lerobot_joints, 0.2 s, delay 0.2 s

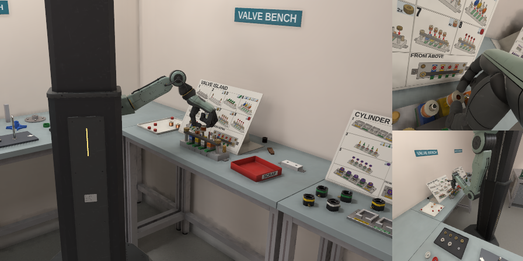R joints 90 3 115 -9 -83 13, 62 -503 105, 0 1 -100, -27 -96 -1, 9, tips 22 36 128, 24 74 131, 8 54 76, -13 51 67. Torso joints 697. Base. Camera -1638 -74 666, 93 -21 -31, -22 -98 3
{"j1.pos": 90.5, "j2.pos": 3.5, "j3.pos": 114.8, "j4.pos": -9.2, "j5.pos": -82.7, "j6.pos": 13.4, "grip.pos": 8, "thumb_x.pos": 22.2, "thumb_y.pos": 36.1, "thumb_z.pos": 128.5, "index_x.pos": 24.0, "index_y.pos": 74.2, "index_z.pos": 130.8, "middle_x.pos": 8.2, "middle_y.pos": 53.9, "middle_z.pos": 75.9, "ring_x.pos": -13.3, "ring_y.pos": 50.9, "ring_z.pos": 67.2, "t1.pos": 696.5, "forward.pos": 0.0, "left.pos": 0.0, "turn_left.pos": 0.0}

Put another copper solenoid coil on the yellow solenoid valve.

{"j1.pos": 90.4, "j2.pos": 2.5, "j3.pos": 112.7, "j4.pos": -9.3, "j5.pos": -79.6, "j6.pos": 14.0, "grip.pos": 0, "thumb_x.pos": 23.2, "thumb_y.pos": 41.1, "thumb_z.pos": 127.5, "index_x.pos": 25.0, "index_y.pos": 67.2, "index_z.pos": 127.8, "middle_x.pos": 8.2, "middle_y.pos": 53.1, "middle_z.pos": 76.5, "ring_x.pos": -13.3, "ring_y.pos": 51.9, "ring_z.pos": 67.2, "t1.pos": 696.5, "forward.pos": 0.0, "left.pos": 0.0, "turn_left.pos": 0.0}
